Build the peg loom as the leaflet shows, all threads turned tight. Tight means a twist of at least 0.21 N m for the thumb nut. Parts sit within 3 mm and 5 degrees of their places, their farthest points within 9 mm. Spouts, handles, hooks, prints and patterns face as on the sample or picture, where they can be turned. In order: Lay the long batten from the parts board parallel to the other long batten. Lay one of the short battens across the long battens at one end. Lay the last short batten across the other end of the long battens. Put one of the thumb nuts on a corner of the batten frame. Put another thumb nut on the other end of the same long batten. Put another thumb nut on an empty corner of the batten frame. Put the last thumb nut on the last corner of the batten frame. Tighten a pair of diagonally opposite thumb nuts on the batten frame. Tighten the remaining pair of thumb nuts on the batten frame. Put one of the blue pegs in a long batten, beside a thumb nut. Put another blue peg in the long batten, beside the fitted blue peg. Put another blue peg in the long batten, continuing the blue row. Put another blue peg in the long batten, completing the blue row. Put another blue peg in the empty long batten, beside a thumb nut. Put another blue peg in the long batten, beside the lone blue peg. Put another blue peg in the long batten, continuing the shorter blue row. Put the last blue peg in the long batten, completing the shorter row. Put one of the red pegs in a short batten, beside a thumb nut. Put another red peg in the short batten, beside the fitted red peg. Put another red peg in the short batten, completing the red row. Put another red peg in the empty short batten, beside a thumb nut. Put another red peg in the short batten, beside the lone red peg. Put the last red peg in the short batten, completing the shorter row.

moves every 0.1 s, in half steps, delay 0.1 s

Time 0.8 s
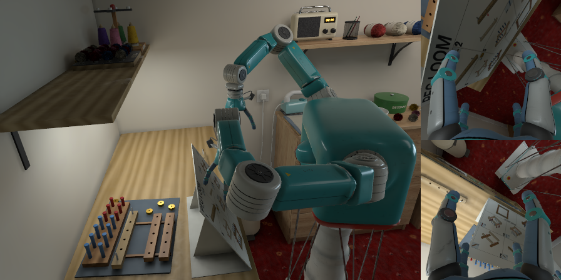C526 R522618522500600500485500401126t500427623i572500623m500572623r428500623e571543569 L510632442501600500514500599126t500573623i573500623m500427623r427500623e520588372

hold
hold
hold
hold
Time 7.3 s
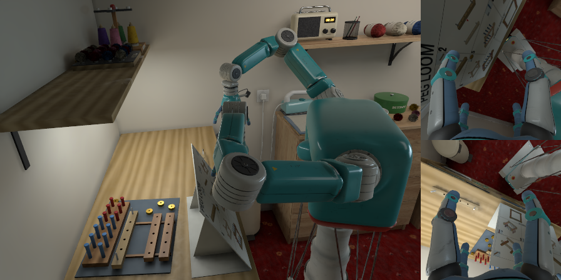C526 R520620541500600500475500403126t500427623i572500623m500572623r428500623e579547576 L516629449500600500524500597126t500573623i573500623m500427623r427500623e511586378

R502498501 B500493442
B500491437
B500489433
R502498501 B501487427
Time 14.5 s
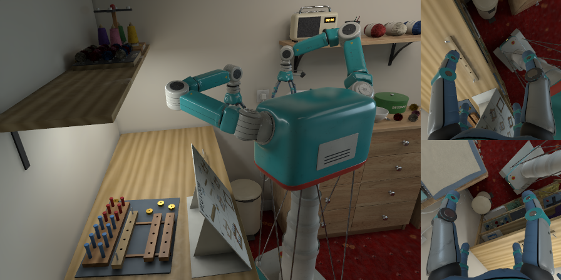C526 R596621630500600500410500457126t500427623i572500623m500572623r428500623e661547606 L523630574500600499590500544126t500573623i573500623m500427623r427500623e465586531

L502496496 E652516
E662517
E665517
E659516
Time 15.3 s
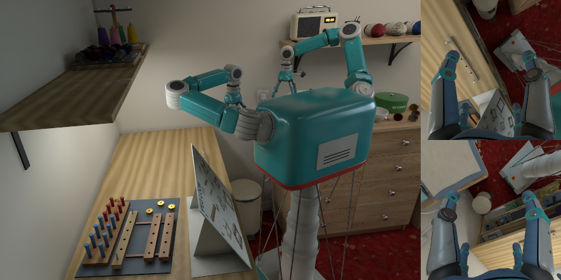C526 R597620629500600500410500457126t500427623i572500623m500572623r428500623e661547606 L523629574500600499590500544126t500573623i573500623m500427623r427500623e465586532

hold
hold
hold
hold
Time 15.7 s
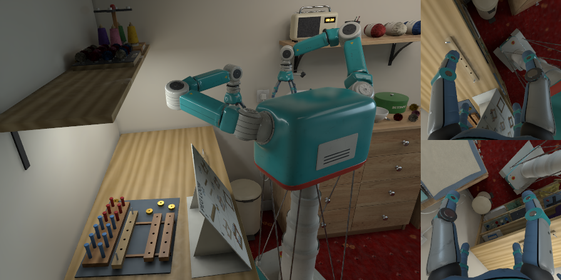C526 R597621629500600500410500457126t500427623i572500623m500572623r428500623e661547606 L523630574500600499590500544126t500573623i573500623m500427623r427500623e465586532

hold
hold
hold
L486502490t500493500i493500500m500507500r507500500
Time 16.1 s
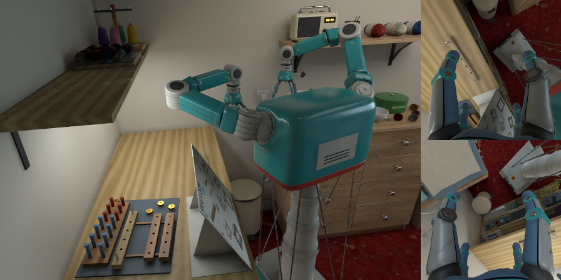C526 R597621629500600500410500457126t500427623i572500623m500572623r428500623e661547606 L523630574500600499590500544126t500573623i573500623m500427623r427500623e465586532

L468508479t500488500i488500500m500512500r512500500
L444516467500494500500t500489500i489500500m500511500r511500500
L424522458500488500500t500491500i489500500m500511500r511500500
L412526450500480500500t500494500i489500500m500511500r511500500
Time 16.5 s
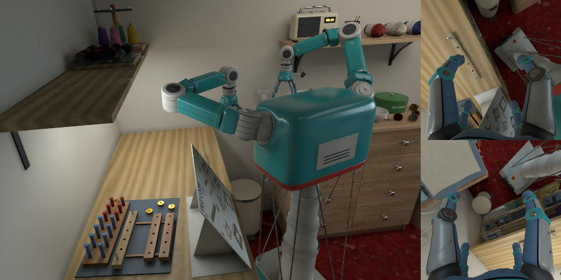C526 R597621630500600500410500457126t500427623i572500623m500572623r428500623e661547606 L516632570500600499589500545111t500562623i562500624m500438624r438500624e461587525

L408526447500472500500t500495500i489500500m500511500r511500500
L408526447500464500500t500495500i489500500m500511500r511500500
L410526446500460500500t500494500i489500500m500511500r511500500
L411528444500458502500t500493500i489500500m500511500r511500500
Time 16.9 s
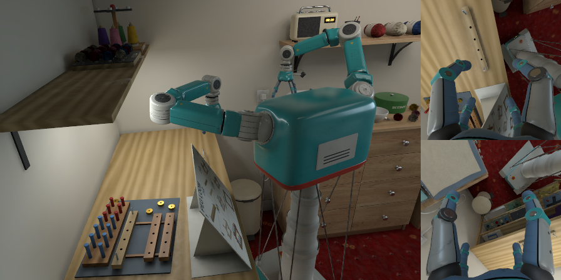C526 R597621629500600500410500457126t500427623i572500623m500572623r428500623e661547606 L496638560501600500578500562091t500555624i550500623m500450623r450500623e453590501

L411528442500458502500t500492500i490500500m500510500r510500500
L413528440498458500500t500491500i495500500m500505500r505500500
L412528438498458500500t500491500i496500500m500504500r504500500
L418528435500458500500
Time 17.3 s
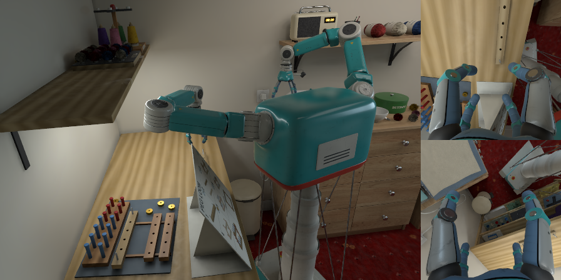C526 R597621629500600500410500457126t500427623i572500623m500572623r428500623e661547606 L477645547500600499555500584071t500546624i539500624m500461624r461500624e454587479

L421528430500458500500t500493499i486500497m500514497r514500497
L426528425500460500500t500497500i499500500m500501500r501500500
L430530421500460502500t500498500
L435530418500458502500
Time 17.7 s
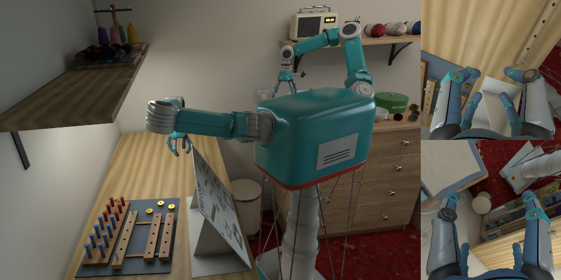C526 R597621629500600500410500457126t500427623i572500623m500572623r428500623e661547606 L459651532501600499526500596055t500537623i531500622m500469622r469500622e461582462

L440530413500458500500i503500500m500497500r497500500e536476451
L446528410500458500500
L450528407500458500500
L457530402498458500500
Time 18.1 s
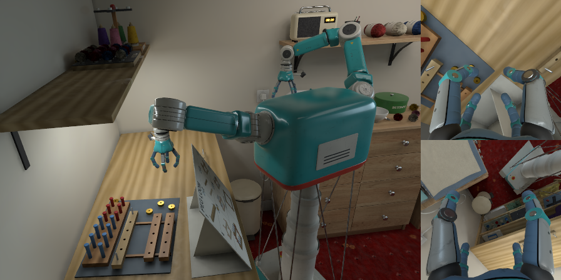C526 R597621629500600500410500457126t500427623i572500623m500572623r428500623e661547606 L446658514500600500495500600060t500537623i536500623m500464623r464500623e469576451

L461530401500458500500
L465528401500458500500
L466528398500458500500
L468528398500458500500
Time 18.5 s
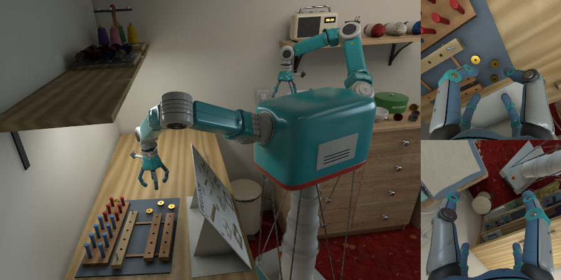C526 R597621629500600500410500457126t500427623i572500623m500572623r428500623e661547606 L437665492501600500464500593060t500537623i537500623m500463623r463500623e475571446

L470528398498460500500e512500486
L472528397498462500500
L472526397500466502500
L475526401500476502500
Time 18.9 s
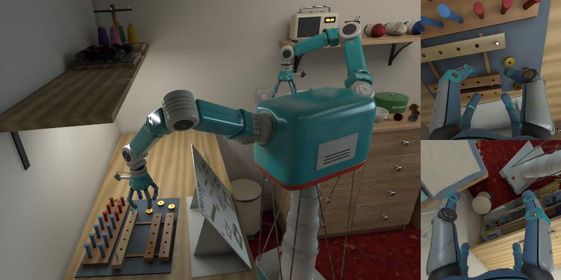C526 R597620629500600500410500457126t500427623i572500623m500572623r428500623e661547606 L430672470501600500437501578060t500537623i537500623m500463623r463500623e478571444

L479524410500486500500
L484518430500494500500
L488510453498498500500
L494504479
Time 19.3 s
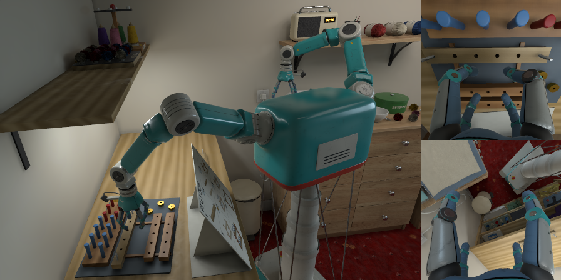C526 R597620629500600500410500457126t500427623i572500623m500572623r428500623e661547606 L426677451500600500428500569060t500537623i537500623m500463623r463500623e477573443

L499500494
hold
hold
L491504497
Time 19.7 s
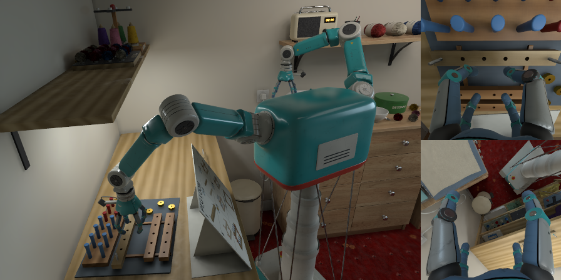C526 R597621629500600500410500457126t500427623i572500623m500572623r428500623e661547606 L425678448500600499428501569060t500537623i537500623m500463623r463500623e476574443

L479510494
L466520492
L460530493502498500500
L470538493
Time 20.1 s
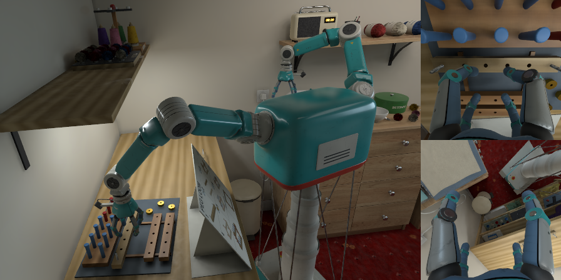C526 R597620629500600500410500457126t500427623i572500623m500572623r428500623e661547606 L421680447500600499428501569060t500537623i537500623m500463623r463500623e473577445

L483542497500500502500
L493534497
L500522498
L502510498
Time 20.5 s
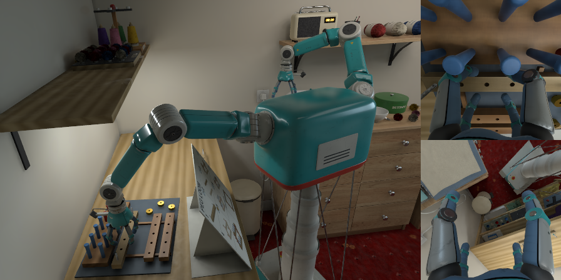C526 R597621629500600500410500457126t500427623i572500623m500572623r428500623e661547606 L416689446500600500427500569060t500537623i537500623m500463623r463500623e466583451

hold
hold
hold
Lt500495500i495500500m500505500r505500500
